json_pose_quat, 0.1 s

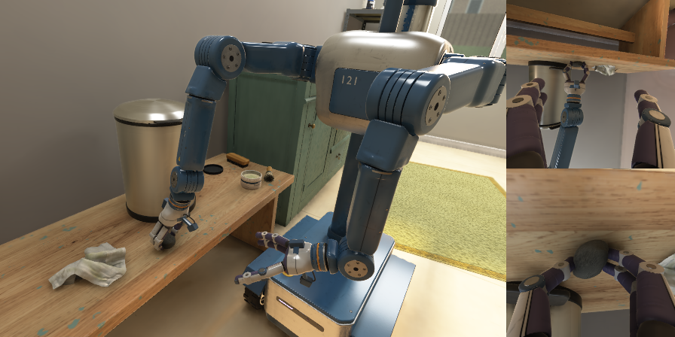R 535 -363 19, 12 -32 -94, 98 18 6, 38, tips 0 -28 145, 12 29 146, -12 24 147. L 494 -63 109, 32 -88 -34, 94 34 0, 126, tips 0 75 145, 12 -74 147, -12 -74 147. Camera 909 231 567, -73 -55 -41, -63 77 7
{"right": {"position": [0.535, -0.363, 0.019], "rotation": [0.152, 0.633, 0.755, -0.087], "gripper": 0.038, "thumb": [0.000, -0.028, 0.145], "index": [0.012, 0.029, 0.146], "middle": [-0.012, 0.024, 0.147]}, "left": {"position": [0.494, -0.063, 0.109], "rotation": [0.470, 0.469, 0.672, -0.328], "gripper": 0.126, "thumb": [0.000, 0.075, 0.145], "index": [0.012, -0.074, 0.147], "middle": [-0.012, -0.074, 0.147]}}

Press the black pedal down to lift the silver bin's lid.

{"right": {"position": [0.534, -0.364, 0.033], "rotation": [0.151, 0.632, 0.755, -0.088], "gripper": 0.036, "thumb": [0.000, -0.028, 0.146], "index": [0.012, 0.027, 0.146], "middle": [-0.012, 0.023, 0.146]}, "left": {"position": [0.494, -0.064, 0.108]}}
